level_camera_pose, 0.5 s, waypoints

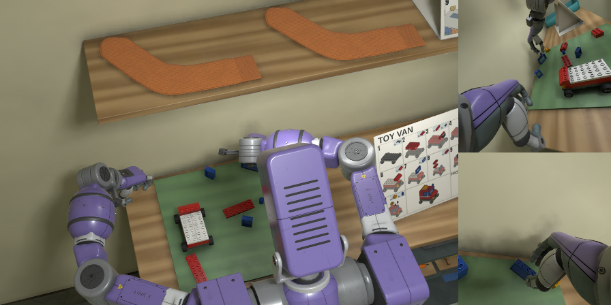R 73 1494 1075, 1 100 3, 24 -4 97, 27, tips 15 26 124, 23 68 126, 6 68 125, -10 40 66. L -266 1469 920, 0 100 0, -69 0 -72, 25, tips 16 -19 107, 16 -75 108, 6 -43 74, -10 -40 66. Base. Camera 2361, 0 81 59, 100 0 0
R518873519501600503524496597027t500500500i500500500m500500500r500500500 L433867480500600500431500428025t500500500i500500500m500500500r500500500 B500500500

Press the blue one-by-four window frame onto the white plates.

R522876522501600503532497595027i500499500 L433867480500600500431500428026
